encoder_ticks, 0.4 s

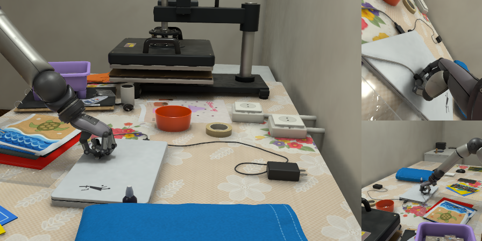R joints 159 34 -50 97 41 -7 -55, 377 -582 23, 0 -5 -100, 73 -68 4, 3, tips 14 26 91, 15 46 92, 6 36 57, -8 34 51. Torso joints 577. Camera 5 -1340 430, 59 72 -35, 78 -63 2
3852,2434,1484,3149,2514,1964,1420,3,14,26,91,15,46,92,6,36,57,-8,34,51,577

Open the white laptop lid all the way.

3848,2412,1482,3159,2521,1958,1433,0,15,33,88,17,39,89,6,36,54,-8,34,48,577
